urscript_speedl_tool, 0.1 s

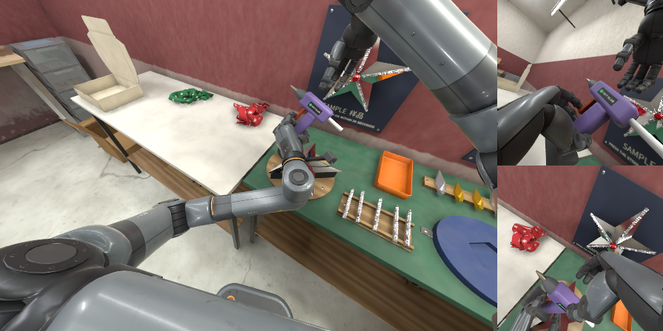R 212 192 472, -29 95 -12, 50 26 83, 50, tips 17 13 123, 27 80 125, 6 80 125, -15 79 121. L 166 319 449, 55 25 80, 66 46 -60, 39, tips 16 -22 124, 27 -88 125, 6 -67 125, -15 -70 121. Base. Camera 1347, 0 75 66, 100 0 0

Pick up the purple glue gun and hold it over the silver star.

speedl(in_tool([0.000, 0.000, 0.000, 0.00, 0.00, 0.00]), a=5) # right
rq_move(126) # right
set_thumb([0.000, 0.022, 0.000]) # right
set_index([-0.001, -0.017, 0.004]) # right
set_middle([0.000, -0.019, 0.000]) # right
set_ring([0.001, -0.022, 0.000]) # right
speedl(in_tool([-0.009, -0.025, -0.009, -0.14, 0.00, -0.12]), a=5) # left
rq_move(191) # left
set_thumb([0.000, 0.000, 0.000]) # left
set_index([0.000, 0.000, 0.000]) # left
set_middle([0.000, 0.000, 0.000]) # left
set_ring([0.000, 0.000, 0.000]) # left
set_base([0.000, 0.000, 0.00])
